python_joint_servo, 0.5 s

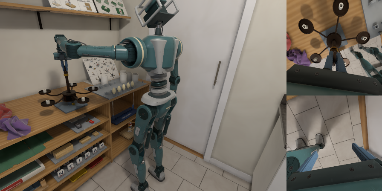R joints 1 26 -84 34 -155 9 60, 83 -329 482, 0 0 -100, 0 -100 0, 110. L joints 92 52 -85 66 -91 96 160, 551 410 1108, 1 -1 -100, -56 -83 0, 11. Torso joints 500. Base. Camera -626 871 1421, 60 -69 -41, -74 -67 5
right.servo_j([0.024, 0.460, -1.465, 0.598, -2.707, 0.159, 1.042])
right.gripper.move(0.110)
left.servo_j([1.604, 0.912, -1.486, 1.148, -1.594, 1.673, 2.789])
left.gripper.move(0.011)
torso.move(0.500)
base.move(0.000, 0.000, 0.000)

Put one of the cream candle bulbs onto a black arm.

right.servo_j([0.024, 0.462, -1.465, 0.602, -2.707, 0.162, 1.042])
left.servo_j([1.589, 0.908, -1.473, 1.144, -1.599, 1.677, 1.712])
left.gripper.move(0.010)
